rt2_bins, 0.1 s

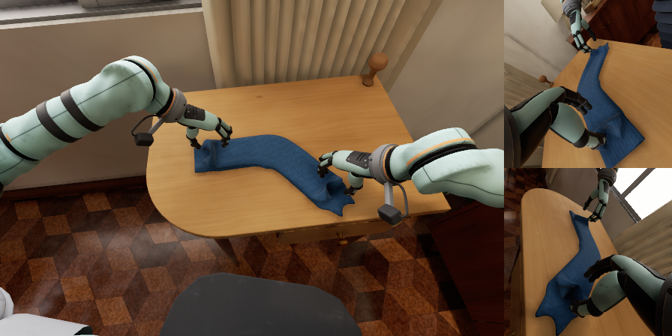R 398 -119 208, -1 0 -100, 63 78 -1, 47, tips 13 10 104, 18 69 105, 4 69 105. L 458 161 211, 0 0 -100, -29 96 0, 46, tips 12 -9 104, 18 -69 105, 3 -69 105. Base. Camera 163 12 650, 48 9 -87, 14 -99 -3

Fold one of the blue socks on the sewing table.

0 132 114 136 128 128 128 107 128 128 128 128 128 128 128 128 128 125 116 134 129 128 118 111 128 128 128 128 128 128 128 128 128 128 128 128
